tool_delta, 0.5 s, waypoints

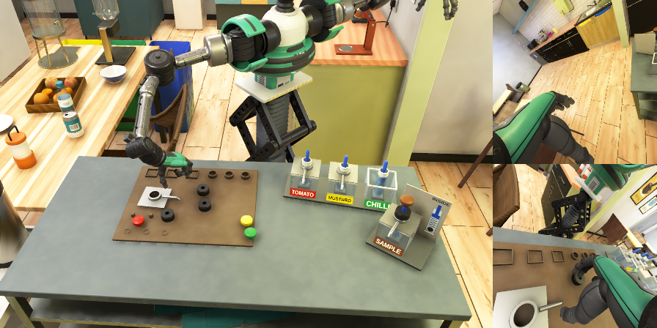R -247 894 1010, 2 100 0, 71 -1 70, 68, tips 15 5 124, 24 88 125, 6 88 125, -10 40 66, -22 39 59. L 676 520 1492, 0 100 0, -65 0 76, 96, tips 15 12 123, 21 -106 124, 4 -106 125, -13 -107 122, -28 -104 102. Base. Camera 985, -1 64 77, 100 1 0

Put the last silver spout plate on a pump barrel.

R549436539501501497501t500500500i500500500m500500500r500500500l500500500 L500500500 B500500500
